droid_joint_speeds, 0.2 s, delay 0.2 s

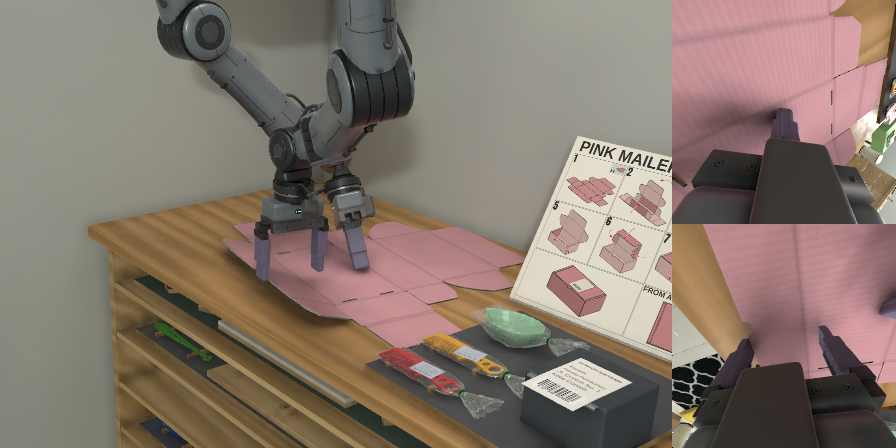R joints 11 2 -66 66 -29 -66 14, 232 64 40, -1 1 -100, 98 -19 -2, 94. L joints 14 -3 0 39 -45 -49 3, 383 51 17, -9 -50 -86, -53 -70 47, 0. Torso joints 699. Base. Camera -646 -1022 603, 63 70 -33, 75 -66 4

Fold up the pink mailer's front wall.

[0.00, 0.05, -0.31, 0.04, 0.26, 0.05, 0.06, 0.00, 0.00, 0.00, 0.00, -0.01, 0.00, 0.00, 0.00, 1.00, 0.000, 0.000, 0.000, 0.00]
